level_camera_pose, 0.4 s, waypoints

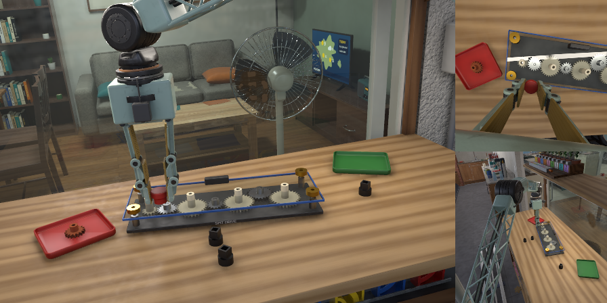R -176 394 815, 2 100 -1, 100 -1 7, 34. Base. Camera 495, -3 36 93, 100 7 0
R456599454502600499600499507034 B500500500

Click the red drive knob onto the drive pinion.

R446600467500600500600500507000
